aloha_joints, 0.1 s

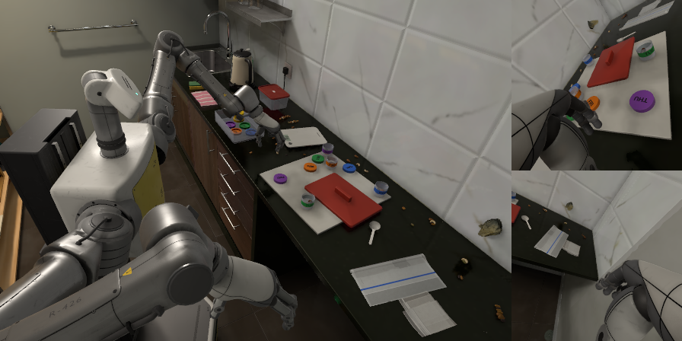R joints 76 122 -49 124 -73 70 -150, 402 -379 316, 0 0 -100, 100 0 0, 104, tips 9 -10 133, 25 112 135, 6 113 135, -11 113 131. L joints 34 118 -59 134 67 -21 37, 478 475 92, 4 2 -100, -96 28 -3, 62, tips 12 -11 134, 26 -90 135, 6 -90 136, -11 -43 71. Torso joints 601. Base. Camera 389 -676 855, 3 79 -61, 100 0 4
[0.589, 2.055, -1.024, 2.332, 1.170, -0.370, 0.637, 0.60, 0.012, -0.011, 0.134, 0.026, -0.090, 0.135, 0.006, -0.090, 0.136, -0.011, -0.043, 0.071, 1.328, 2.121, -0.856, 2.165, -1.275, 1.221, -2.617, 1.00, 0.009, -0.010, 0.133, 0.025, 0.112, 0.135, 0.006, 0.113, 0.135, -0.011, 0.113, 0.131, 0.601, 0.000, 0.000, 0.000]

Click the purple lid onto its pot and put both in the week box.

[0.625, 1.932, -0.926, 2.346, 1.285, -0.491, 0.494, 0.60, 0.012, -0.011, 0.134, 0.026, -0.090, 0.135, 0.006, -0.090, 0.136, -0.011, -0.044, 0.071, 1.328, 2.121, -0.857, 2.165, -1.274, 1.221, -2.617, 1.00, 0.009, -0.010, 0.133, 0.025, 0.112, 0.135, 0.007, 0.113, 0.135, -0.011, 0.113, 0.131, 0.601, 0.000, 0.000, 0.000]
